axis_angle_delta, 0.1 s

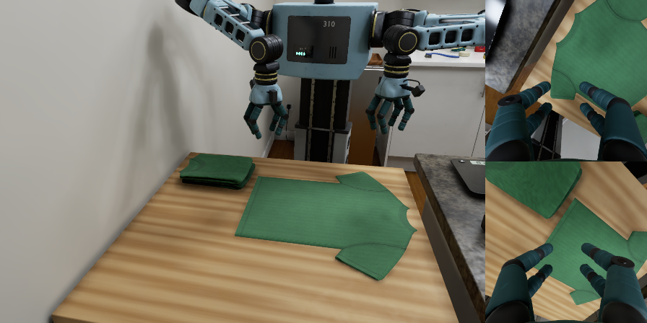R 419 -62 1056, 0 0 -100, -72 69 0, 40, tips 19 -26 131, 19 30 131, -19 30 131, -19 -30 131. L 319 251 1075, -1 0 -100, 72 -69 -1, 41, tips 19 27 132, 19 -30 132, -19 -30 132, -19 30 132. Base. Camera 1353 268 1425, -83 -36 -43, -39 92 -2

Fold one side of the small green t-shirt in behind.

right position: -1.2 -0.4 -2.5; rotation: -0.01 0.01 1.00 8.8; gripper: 3.3; thumb: 0.0 0.3 -0.1; index: 0.0 -0.5 0.0; middle: 0.0 -0.5 0.0; ring: 0.0 0.5 0.0
left position: 0.1 -1.0 -3.5; rotation: 0.01 -0.06 1.00 8.5; gripper: 3.4; thumb: 0.0 -0.3 -0.1; index: 0.0 0.5 0.0; middle: 0.0 0.5 0.0; ring: 0.0 -0.5 0.0
base: 0.0 0.0 0.0
